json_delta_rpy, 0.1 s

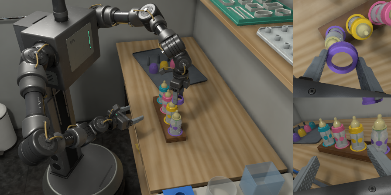R 440 -97 963, 44 87 -20, 89 -45 0, 88. L 620 14 1024, -1 0 -100, 17 99 -1, 53. Base. Camera 854 -1061 1855, -27 75 -61, 94 35 1

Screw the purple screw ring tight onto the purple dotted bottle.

{"right": {"position": {"x": 0.1, "y": -0.3, "z": 0.2}}, "left": {"position": {"x": 1.1, "y": -5.4, "z": -7.3}, "rotation": {"roll": 0.0, "pitch": 0.0, "yaw": 0.7}, "grip": 0.40}}
